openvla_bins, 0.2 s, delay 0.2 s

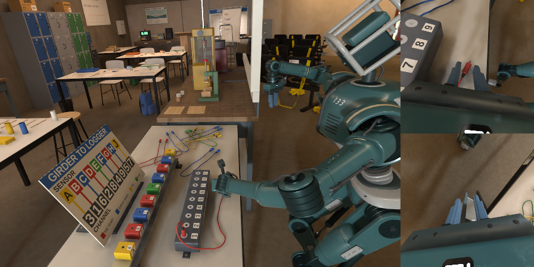R 407 -162 1354, 13 93 35, -82 30 -49, 29. L 113 225 1032, 13 25 96, 99 -1 -13, 29. Base. Camera 672, -6 -90 -42

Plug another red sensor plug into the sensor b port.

128 128 128 128 128 128 66 128 129 128 128 128 128 66 128 128 128
